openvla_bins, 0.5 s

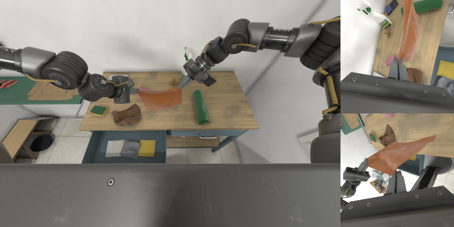R 52 -133 557, -65 57 50, 73 32 60, 2. L -169 -111 566, 38 -13 91, 1 99 14, 2. Base. Head 0 59. Camera 1572, 0 -52 -86

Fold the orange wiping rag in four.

124 130 134 128 122 132 0 124 124 124 137 117 127 0 128 128 128 128 128
